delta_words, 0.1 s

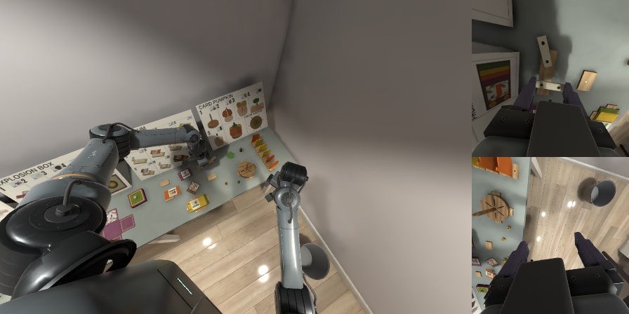R 183 698 180, 0 100 0, 79 0 -62, 94. L -189 881 388, 0 100 0, 45 0 -89, 55. Base. Camera 924, 0 90 44, 100 0 0

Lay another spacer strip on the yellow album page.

R right 0 L left 7 up 11 near 26 tipaway 0 close 11 B500500500
